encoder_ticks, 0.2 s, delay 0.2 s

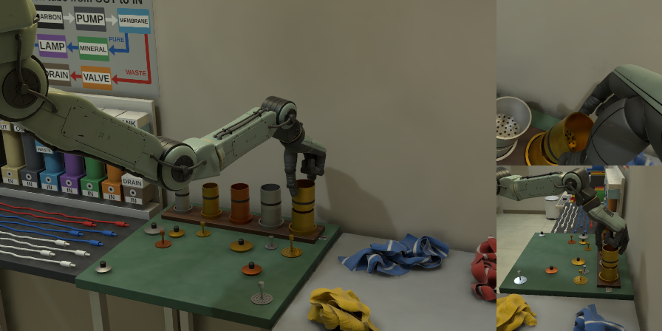R joints 5 48 52 4 -64 -6, 871 -35 142, 0 0 -100, 100 2 0, 35, tips 19 20 149, 20 93 150, 8 54 76, -13 51 67. Torso joints 672. Base. Camera -595 -1107 895, 71 61 -36, 64 -77 -4
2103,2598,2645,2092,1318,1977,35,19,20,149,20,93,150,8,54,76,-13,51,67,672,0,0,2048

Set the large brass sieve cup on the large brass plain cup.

2102,2594,2639,2091,1328,1977,19,20,33,146,21,80,148,8,54,76,-13,51,67,672,0,0,2048
